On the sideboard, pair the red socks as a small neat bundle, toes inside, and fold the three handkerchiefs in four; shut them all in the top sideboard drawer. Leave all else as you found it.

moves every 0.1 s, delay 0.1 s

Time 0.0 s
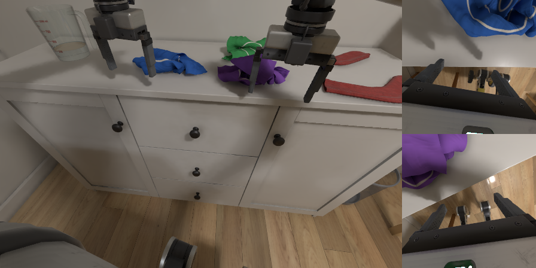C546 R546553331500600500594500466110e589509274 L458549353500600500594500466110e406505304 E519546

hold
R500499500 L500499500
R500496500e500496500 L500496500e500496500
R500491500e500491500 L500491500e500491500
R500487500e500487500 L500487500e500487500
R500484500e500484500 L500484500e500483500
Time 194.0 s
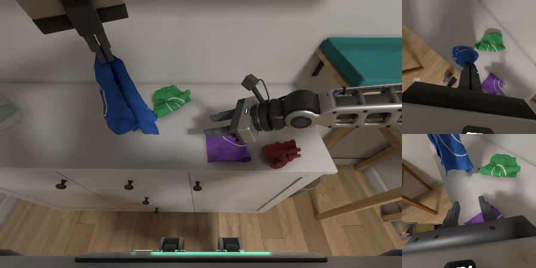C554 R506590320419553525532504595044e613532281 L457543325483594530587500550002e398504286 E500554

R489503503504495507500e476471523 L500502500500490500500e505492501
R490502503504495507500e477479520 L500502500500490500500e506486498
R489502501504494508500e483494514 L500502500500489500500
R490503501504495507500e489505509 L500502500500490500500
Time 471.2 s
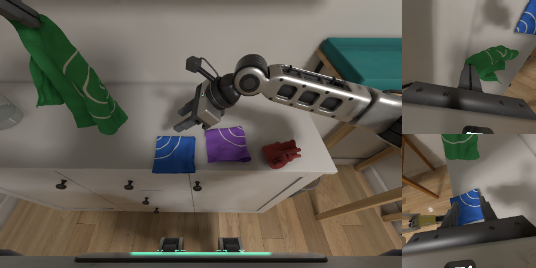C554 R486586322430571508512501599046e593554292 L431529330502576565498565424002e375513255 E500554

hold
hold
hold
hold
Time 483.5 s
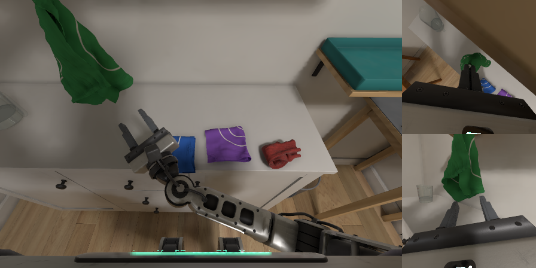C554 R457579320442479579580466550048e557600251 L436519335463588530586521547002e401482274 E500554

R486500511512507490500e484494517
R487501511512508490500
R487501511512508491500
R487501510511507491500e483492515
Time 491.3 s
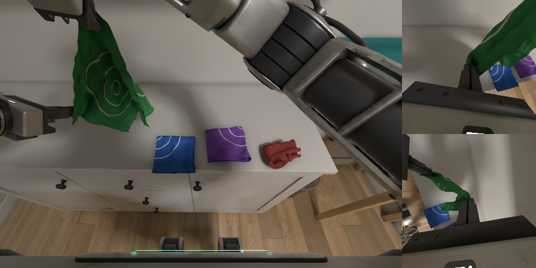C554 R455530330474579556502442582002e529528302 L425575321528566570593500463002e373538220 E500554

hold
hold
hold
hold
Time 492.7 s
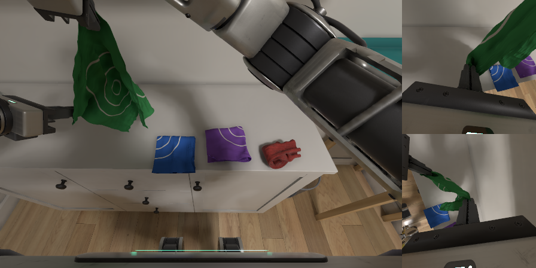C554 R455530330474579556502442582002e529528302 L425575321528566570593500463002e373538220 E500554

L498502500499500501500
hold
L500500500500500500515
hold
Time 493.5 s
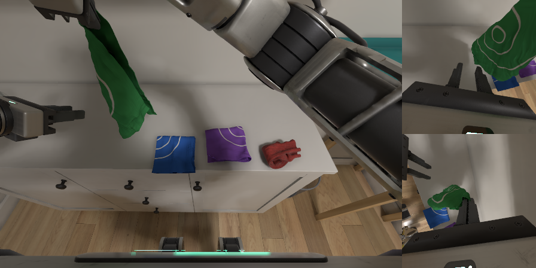C554 R456530330474578557503442581002e529528302 L425575321528566570593500463030e373538220 E500554

L490492491506508497510
L489491489507509497500
L491493490508509496500
L493501492509509494500e512515478
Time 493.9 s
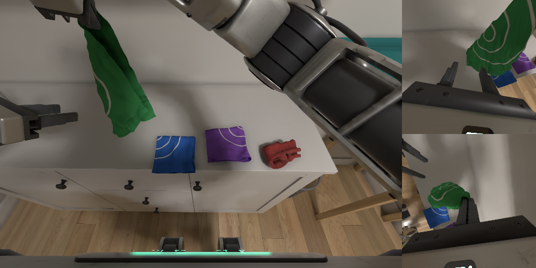C554 R456530330474578557503442581002e529528302 L421572317537560571589500454050e376541211 E500554

L496508494510508493500
L497510494510508493500
L497510494510508493500
L497510494511508493500
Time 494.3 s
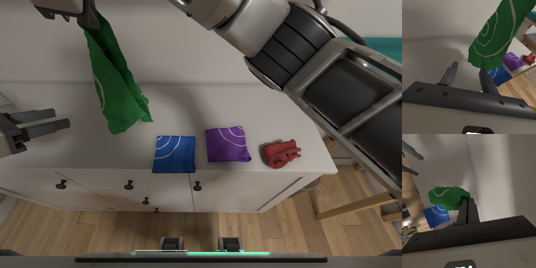C554 R456530330474578557503442581002e529528302 L419574314551546573583498444050e381549203 E500554

L498510494511508493500
L498510493510508493500
L498510493510508492500
L498510494510508492500
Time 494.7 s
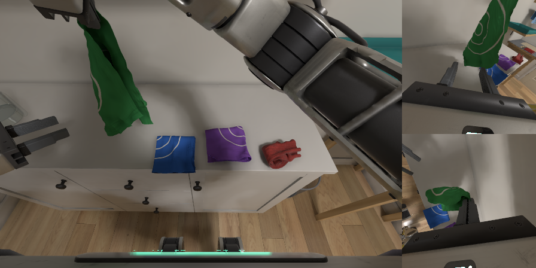C554 R456530330474578557503442581002e529528302 L418579312563528572576498435050e389562200 E500554

L498509495509507494500
L499505497505504497500
hold
hold
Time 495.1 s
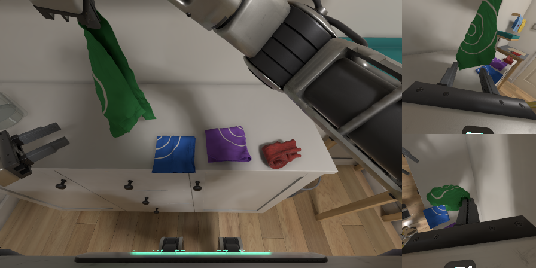C554 R456530330474578557503442581002e529528302 L417582310572513568569500428050e395572202 E500554

hold
hold
hold
hold
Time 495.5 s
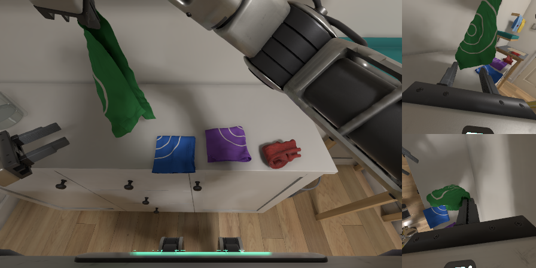C554 R456530330474578557503442581002e529528302 L417582310572513568569500428050e394572202 E500554

hold
hold
hold
hold
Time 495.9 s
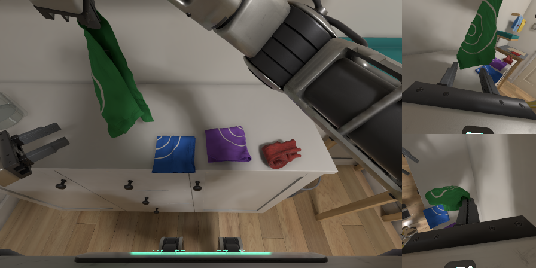C554 R456530330474578557503442581002e529528302 L417582310572513568569500428050e394571202 E500554

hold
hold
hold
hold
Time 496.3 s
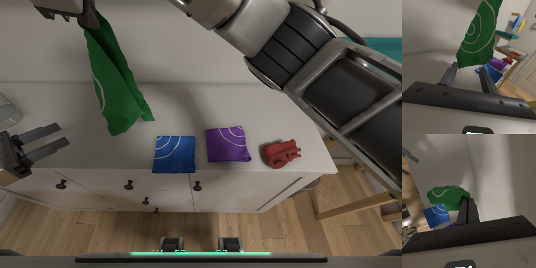C554 R456530330474578557503442581002e529528302 L417582310572513568569500428050e394571202 E500554

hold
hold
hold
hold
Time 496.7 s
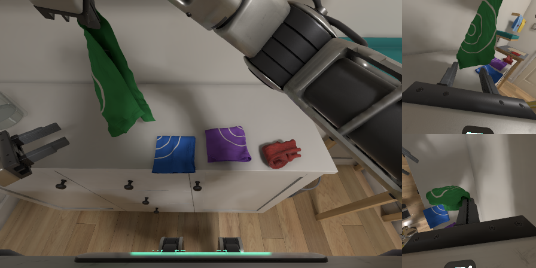C554 R456530330474578557503442581002e529528302 L417582310572513568569500428050e394571202 E500554

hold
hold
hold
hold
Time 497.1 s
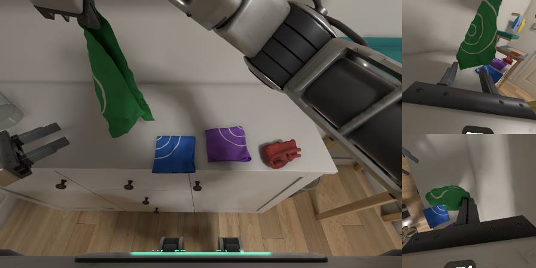C554 R456530330474578557503442581002e529528302 L417582310572513568569500428050e394571202 E500554

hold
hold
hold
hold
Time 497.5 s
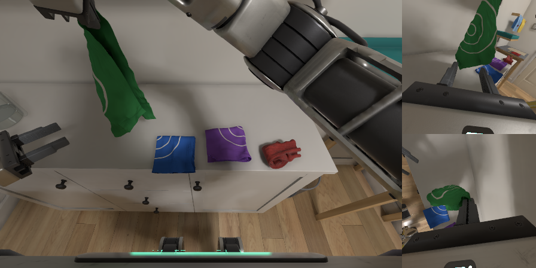C554 R456530330474578557503442581002e529528302 L417582310572513568569500428050e394571202 E500554

R505499503501503497500e503489501
R511498506502505494500e506483502
R513497507502506493500e508478502
R513498507502505493500e506479501
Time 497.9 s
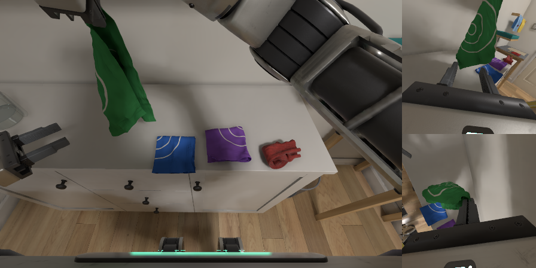C554 R459530332481578560504440580002e530525302 L417582310572513568569500428050e394572202 E500554

R513498507502505493500e505480500
R513498507502506493500e505482499
R512497507503506493500e504480498
R512498507503506493500e503480497
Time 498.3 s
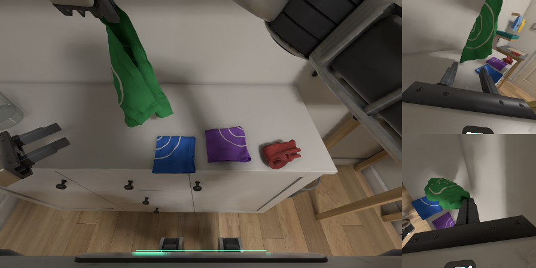C554 R464529335495577563504437578002e533516302 L417582310572513568569500428050e394572202 E500554

R513498508502506493500e503480496
R513497507502506493500e502480495
R512497507502505493500e501482495
R512498507502505493500e500484495
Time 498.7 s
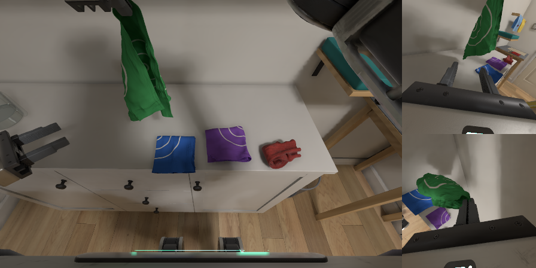C554 R469527338509575566504434575002e534507301 L417582310572513568569500428050e394571202 E500554

R513498507502506493500e500484494
R513498506502506493500e499484494
R513498505502506493500e498485493
R514499503501507492500e497486492
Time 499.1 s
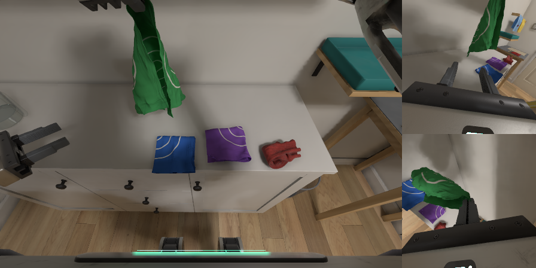C554 R475527341522571567503431573002e534501298 L417582310572513568569500428050e394572202 E500554

R515500502500507492500e496487492
R516500502499507492500e496487493
R516500503499507492500e496489493
R515499503500507493500e495490492
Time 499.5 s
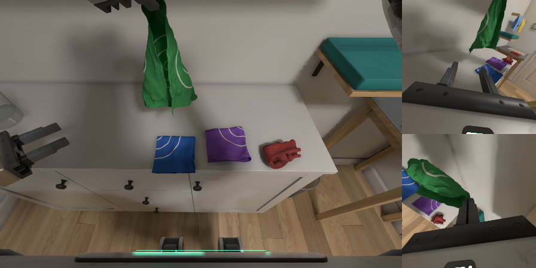C554 R482527342537568563503431573002e533495295 L417582310572513568569500428050e394572202 E500554

R515499502500507493500e495491492
R516499502500507492500e494491492
R516500502500507492500e493491492
R515500502500507492500e493494493
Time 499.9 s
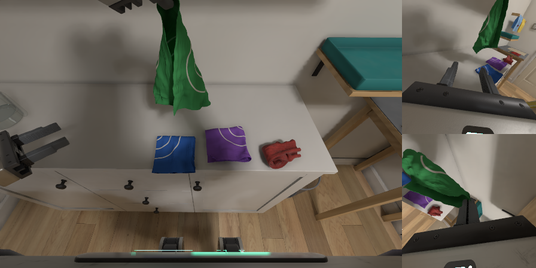C554 R488526343551563559502431572002e530491292 L417582310572513568569500428050e394572202 E500554

R515499502500508492500e493499496
R514499502500507493500e495502499
R509500502500504496500e498502500
hold
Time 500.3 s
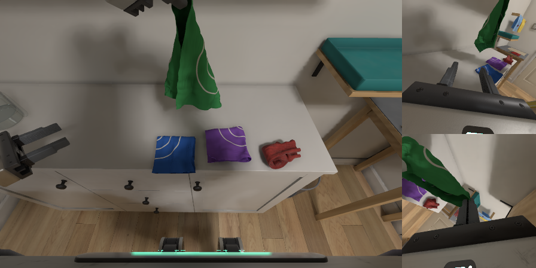C554 R495526344563557553503431572002e528490290 L417582310572513568569500428050e394572202 E500554

hold
hold
hold
hold
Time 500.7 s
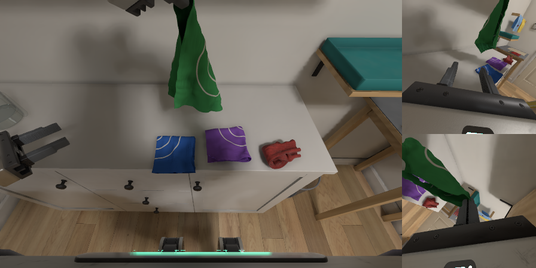C554 R495526344563557552503431572002e528490290 L417582310572513568569500428050e394572202 E500554

hold
hold
hold
hold
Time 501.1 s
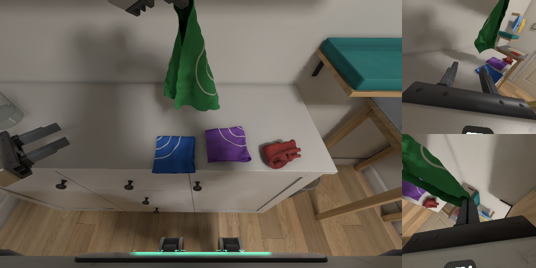C554 R495526344563557552503431572002e528490290 L417582310572513568569500428050e394572202 E500554

hold
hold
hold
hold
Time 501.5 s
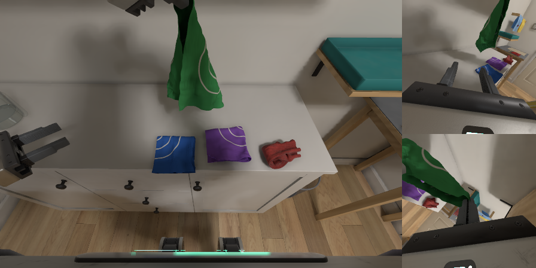C554 R495526344563557552503431572002e528490290 L417582310572513568569500428050e394572202 E500554

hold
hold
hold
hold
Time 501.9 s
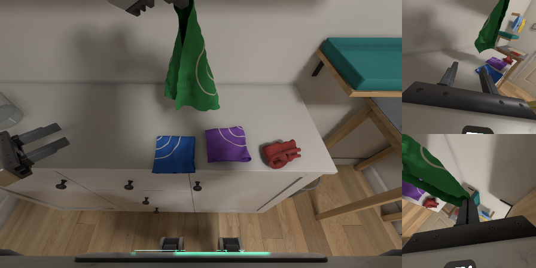C554 R495526344563557552503431572002e528490290 L417582310572513568569500428050e394572202 E500554

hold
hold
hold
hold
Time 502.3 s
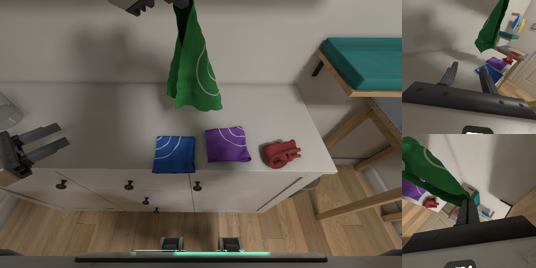C554 R495526344563557552503431572002e528490290 L417582310572513568569500428050e394572202 E500554

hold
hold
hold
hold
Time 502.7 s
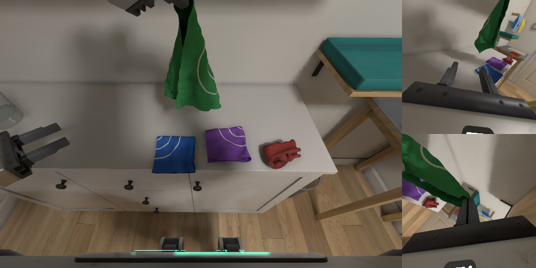C554 R495526344563557552503431572002e528490290 L417582310572513568569500428050e394572202 E500554

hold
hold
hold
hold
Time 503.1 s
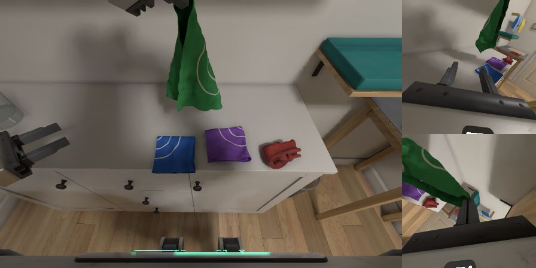C554 R495526344563557552503431572002e528490290 L417582310572513568569500428050e394572202 E500554

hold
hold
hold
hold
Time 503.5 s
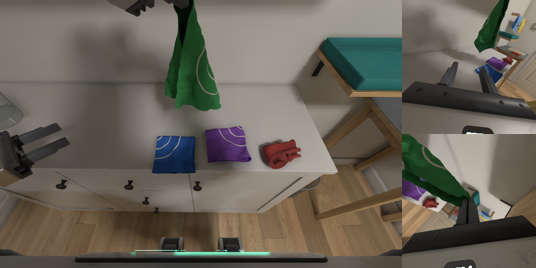C554 R495526344563557552503431572002e528490290 L417582310572513568569500428050e394572202 E500554

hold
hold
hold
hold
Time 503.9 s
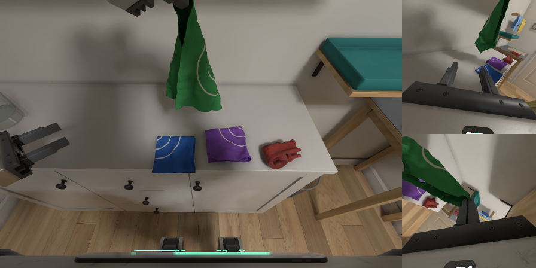C554 R495526344563557552503431572002e528490290 L417582310572513568569500428050e394572202 E500554

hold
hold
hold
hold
R500500499496497497500
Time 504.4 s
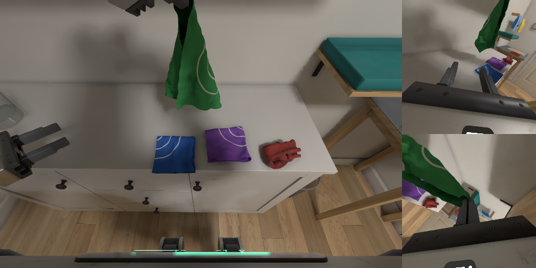C554 R495526344563557552503431572002e528490290 L417582310572513568569500428050e394572202 E500554

R500500498493494494500
R499500498492492492500
R499500499491492492500
R500500499491492493500
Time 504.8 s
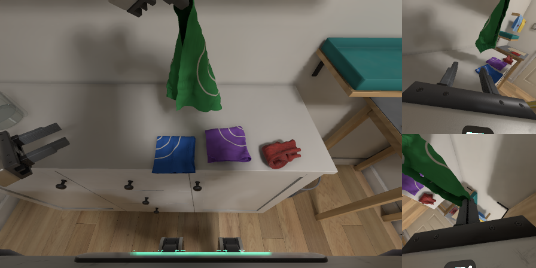C554 R495526343563557552492437577002e527490290 L417582310572513568569500428050e394572202 E500554

R500501498491492493500
R499500498492492493500
R499500498492493493500
R499500498492493493500
